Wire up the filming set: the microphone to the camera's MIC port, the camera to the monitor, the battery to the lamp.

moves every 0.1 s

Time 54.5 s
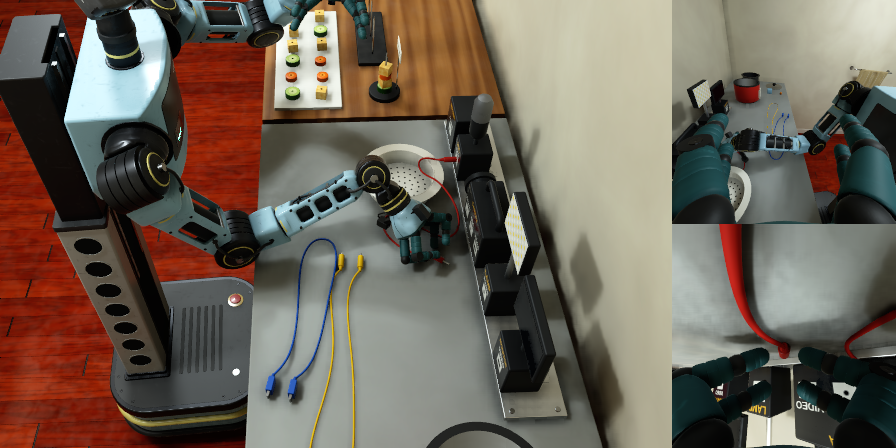C550 R552780455563565457556500583024t519480609i519520609m481520609r481480609e448766455 L497688525492522403401489506112t519566631i519434631m481434631r481566631e455735594

hold
hold
hold
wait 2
Rt500504501i500495500m500495501r500505501
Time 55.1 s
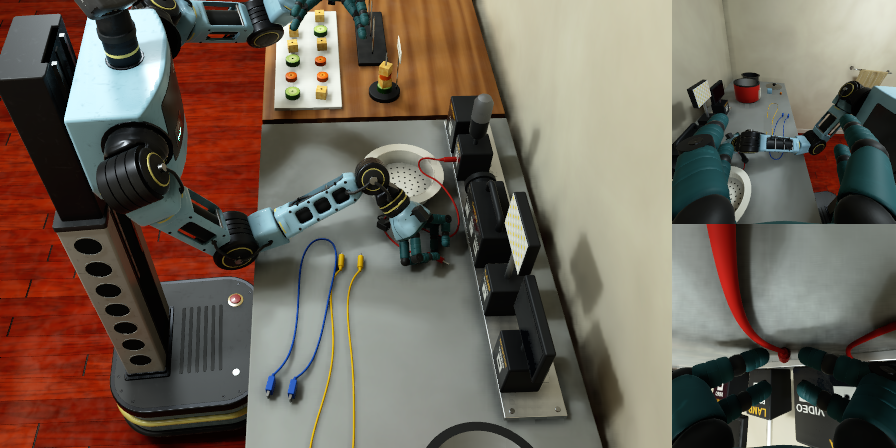C550 R552781455563565457556500583024t519480609i519520609m481520609r481480609e448766455 L497688526492522403401489506112t519566631i519434631m481434631r481566631e455735594

R500500499
Rt500505500i500495500m500495500r500505500
Rt500505500i500495500m500495500r500505500
Rt500505500i500495500m500495500r500505500
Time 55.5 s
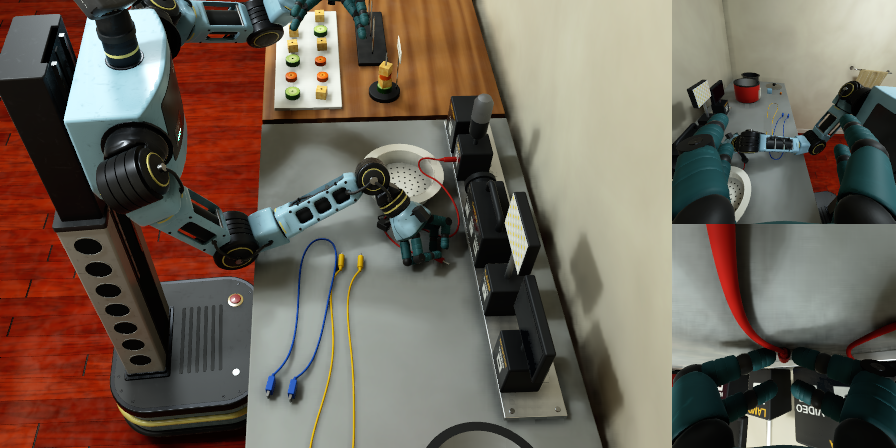C550 R552781455563565457556500583011t519487609i519514609m481513609r481487609e448766455 L497688525492522403401489506112t519566631i519434631m481434631r481566631e455735594

Rt500505500i500495500m500495500r500505500
Rt500505500i500495500m500495500r500505500
Rt500505500i500495500m500495500r500505500
Rt500499500i500501500m500495500r500505500
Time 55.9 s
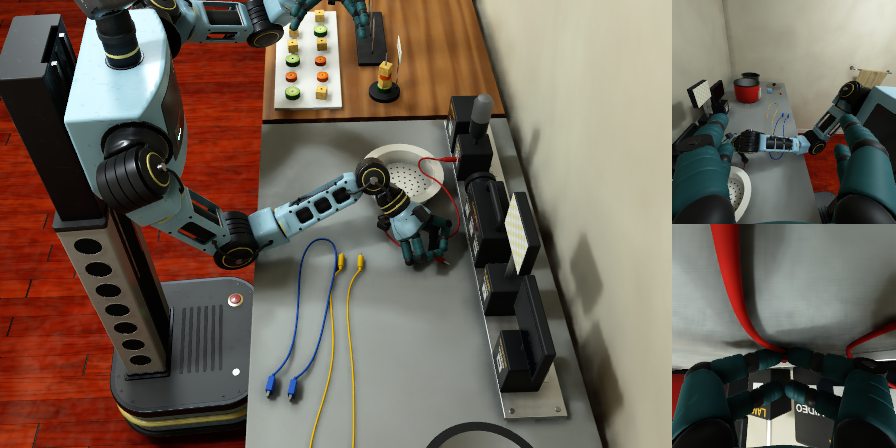C550 R552781455563565457556500583003t519491610i519510610m481508609r481492609e448766455 L497688526492522403401489506112t519566631i519434631m481434631r481566631e455735594

Rt500499500i500501500m500495500r500505500
Rm500495500r500505500
Rm500494499r500506499
Rt500503498i500496497m500495495r500505495
Ri500495497m500494494r500506494
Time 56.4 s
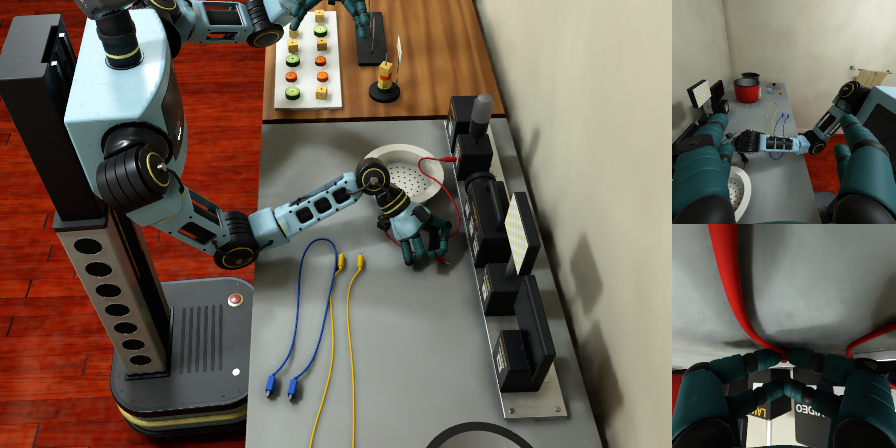C550 R552781455563565457556500583004t519491609i519510609m481506611r481494611e448766455 L497688525492522403401489506112t519566631i519434631m481434631r481566631e455735594

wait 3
Rt500503498i500495497m500494495r500506495
Ri500494497m500493495r500507495
Rt500504497i500494496m500492494r500508494
hold
